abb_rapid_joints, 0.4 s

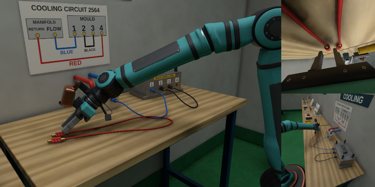R joints -16 8 107 51 28 -67, 809 293 35, 55 54 -64, -70 72 0, 34. Camera 238 853 383, 41 -86 -29, -90 -43 -2
MoveAbsJ [-15.5,8.2,106.8,51.5,28.1,-67.3], vmax, fine, tool0;
g_MoveTo 33.6;

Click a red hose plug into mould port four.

MoveAbsJ [-16.1,10.0,106.8,53.9,26.5,-69.7], vmax, fine, tool0;
